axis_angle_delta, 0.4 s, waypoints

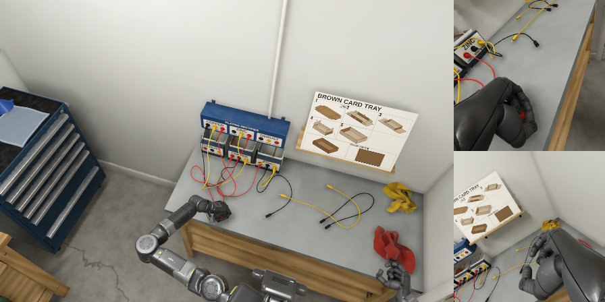R 423 -261 371, 31 85 -42, 94 -35 -1, 9, tips 17 29 106, 18 64 108, 6 43 74, -10 40 66, -22 39 59. L 398 418 5, -9 -18 -98, -89 45 0, 0, tips 18 -39 106, 19 -51 108, 7 -44 67, -10 -41 60, -21 -41 54. Base. Camera -195 -13 1602, 49 33 -81, 56 -83 -1

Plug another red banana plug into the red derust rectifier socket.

right position: 0.0 0.0 0.0; rotation: 0.98 0.16 -0.12 0.1; thumb: 0.0 0.0 0.0; index: 0.0 0.0 0.0; middle: 0.0 0.0 0.0; ring: 0.0 0.0 0.0; little: 0.0 0.0 0.0
left position: -1.1 -2.2 -0.6; rotation: 0.13 0.99 0.00 0.5; thumb: 0.0 -0.4 -0.2; index: 0.0 0.3 -0.1; middle: 0.0 0.0 -0.3; ring: 0.0 -0.1 -0.2; little: 0.0 -0.1 -0.2
base: 0.0 0.0 0.0
